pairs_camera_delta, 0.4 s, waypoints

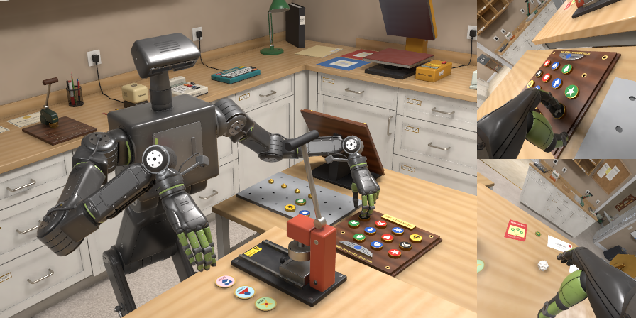R -96 208 1299, 4 91 40, 59 30 -74, 96, tips 15 -12 123, 21 106 124, 4 106 125, -13 107 122, -28 104 102. L 425 173 1997, 3 91 42, -32 -39 86, 46, tips 15 -16 124, 24 -76 125, 6 -77 125, -10 -40 66, -21 -39 59. Base. Camera 1822, -4 -92 -40

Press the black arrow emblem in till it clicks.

R: position x=-1 y=+0 z=+0 thumb thumb_x=+0 thumb_y=+0 thumb_z=+0 | L: position x=-2 y=+12 z=+6 rotation rx=+0.4 ry=-0.2 rz=+0.3 grip=+1 thumb thumb_x=+0 thumb_y=+0 thumb_z=+0 index index_x=-1 index_y=-1 index_z=+0 middle middle_x=+0 middle_y=-2 middle_z=+0 little little_x=-1 little_y=+0 little_z=+0 | base forward=+0 left=+0 turn_left=+0.0
